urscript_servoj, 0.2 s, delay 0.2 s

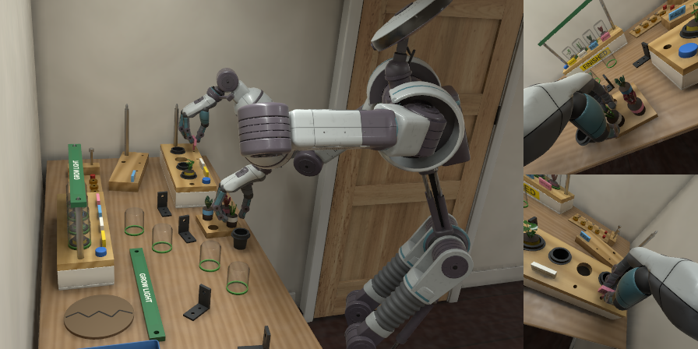R joints 56 23 -3 102 35 -96 -7, 778 -293 994, 0 0 -100, 94 34 0, 4, tips 21 44 153, 34 68 155, 9 70 154. L joints 122 41 -123 136 46 -90 131, 544 138 923, -1 0 -100, -87 -49 0, 38, tips 21 -30 153, 34 -87 155, 9 -88 154. Torso joints 482. Base. Camera 326 1684 1732, 8 -92 -39, -99 -13 9
servoj([0.9795, 0.3977, -0.0527, 1.7759, 0.6029, -1.6779, -0.1268]) # right
rq_move(245) # right
set_thumb([0.021, 0.044, 0.153]) # right
set_index([0.034, 0.068, 0.155]) # right
set_middle([0.009, 0.070, 0.154]) # right
servoj([2.1281, 0.7146, -2.1417, 2.3651, 0.8028, -1.5673, 2.2838]) # left
rq_move(174) # left
set_thumb([0.021, -0.030, 0.153]) # left
set_index([0.034, -0.087, 0.155]) # left
set_middle([0.009, -0.088, 0.154]) # left
set_torso([0.482])
set_base([0.000, 0.000, 0.0000])

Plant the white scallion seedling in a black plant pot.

servoj([0.9559, 0.3949, -0.0569, 1.7694, 0.5876, -1.6501, -0.1258]) # right
rq_move(255) # right
set_thumb([0.023, 0.055, 0.150]) # right
set_index([0.033, 0.062, 0.153]) # right
set_middle([0.008, 0.065, 0.152]) # right
servoj([2.1164, 0.7128, -2.1470, 2.3603, 0.7902, -1.5626, 2.2882]) # left
rq_move(195) # left
set_thumb([0.021, -0.036, 0.152]) # left
set_index([0.034, -0.081, 0.154]) # left
set_middle([0.009, -0.085, 0.154]) # left
set_torso([0.484])
set_base([0.000, 0.000, 0.0002])
